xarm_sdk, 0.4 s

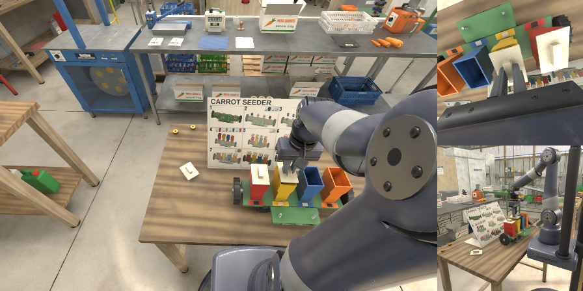R 366 -50 203, -1 0 -100, 0 100 0, 13. Base. Camera 18 156 716, 65 2 -76, 4 -100 0
arm.set_servo_cartesian([366.3, -50.4, 202.6, 179.9, -0.7, -179.9])
arm.set_gripper_position(97)
base.move(0.0, 0.0, 0.0)

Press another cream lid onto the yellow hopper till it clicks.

arm.set_servo_cartesian([365.1, -50.9, 194.9, 179.9, -0.7, -179.9])
arm.set_gripper_position(0)
